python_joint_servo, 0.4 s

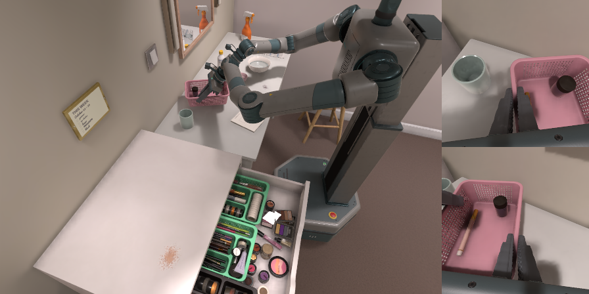R joints 36 43 -42 108 -143 62 35, 714 -234 98, 67 27 -69, 25 -96 -13, 9. L joints 70 5 -85 79 -148 82 94, 766 -56 96, 62 6 -78, 26 -96 13, 9. Torso joints 711. Camera 493 1017 949, 9 -66 -75, -99 -14 0
right.servo_j([0.624, 0.746, -0.729, 1.890, -2.489, 1.076, 0.611])
right.gripper.move(0.009)
left.servo_j([1.218, 0.086, -1.487, 1.371, -2.591, 1.426, 1.638])
left.gripper.move(0.009)
torso.move(0.711)

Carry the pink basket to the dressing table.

right.servo_j([0.612, 0.743, -0.732, 1.877, -2.490, 1.056, 0.602])
right.gripper.move(0.008)
left.servo_j([1.207, 0.084, -1.491, 1.359, -2.602, 1.413, 1.644])
left.gripper.move(0.008)
